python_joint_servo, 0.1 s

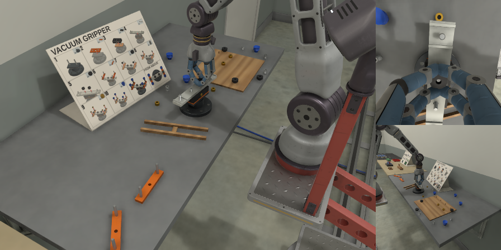R joints 14 13 123 0 44 168, 704 -102 108, 0 0 -100, -100 3 0, 0, tips 19 -4 145, 18 4 145, -18 5 146, -18 -2 145. Torso joints 379. Base. Camera 270 809 750, 36 -67 -65, -88 -47 0
arm.servo_j([0.242, 0.227, 2.151, -0.003, 0.766, 2.934])
arm.gripper.move(0.000)
arm.move_thumb(0.019, -0.004, 0.145)
arm.move_index(0.018, 0.004, 0.145)
arm.move_middle(-0.018, 0.005, 0.146)
arm.move_ring(-0.018, -0.002, 0.145)
torso.move(0.379)
base.move(0.000, 0.000, 0.000)

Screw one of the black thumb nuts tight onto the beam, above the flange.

arm.servo_j([0.242, 0.228, 2.150, -0.003, 0.765, 2.891])
arm.move_thumb(0.018, -0.007, 0.145)
arm.move_index(0.018, 0.006, 0.145)
arm.move_middle(-0.018, 0.005, 0.145)
arm.move_ring(-0.018, -0.005, 0.145)
